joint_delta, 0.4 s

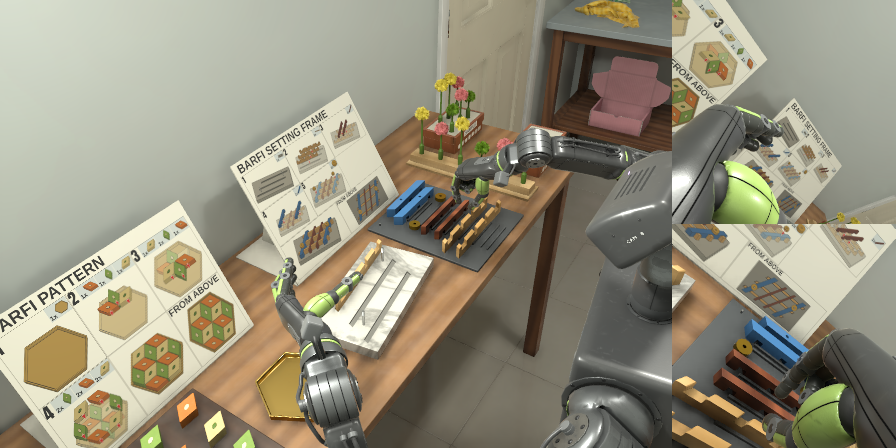R joints -26 84 44 127 64 -73 41, 423 -406 102, 17 -6 -98, 98 -12 18, 7, tips 15 31 124, 16 63 125, 7 43 74, -10 40 66, -21 39 60. L joints 40 34 -2 120 76 -58 90, 482 130 293, 8 -99 11, -99 -7 9, 96, tips 15 12 123, 21 -106 124, 4 -106 125, -13 -107 122, -28 -104 102. Torso joints 274. Base. Camera 68 756 932, 42 -69 -59, -88 -48 -7

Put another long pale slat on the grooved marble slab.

R466466538457577437426501t500500500i500499500m500500500r500500500l500500500 L501500500500500499501500 B500500500
